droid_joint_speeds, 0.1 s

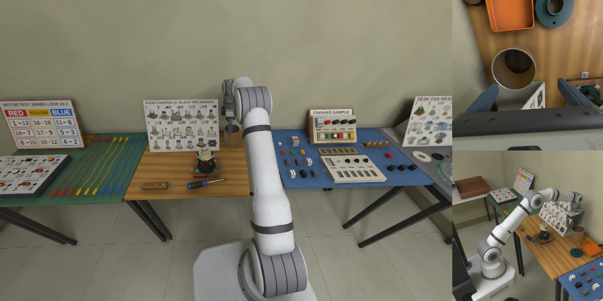R joints 4 49 63 0 68 96, 744 -46 151, 0 1 -100, -98 17 0, 108. Torso joints 477. Base. Camera 4 133 710, 69 -15 -71, -21 -98 0

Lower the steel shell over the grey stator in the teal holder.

[0.07, 0.24, -0.34, 0.00, 0.10, -0.07, 0.00, 0.000, 0.000, 0.000, 0.00]
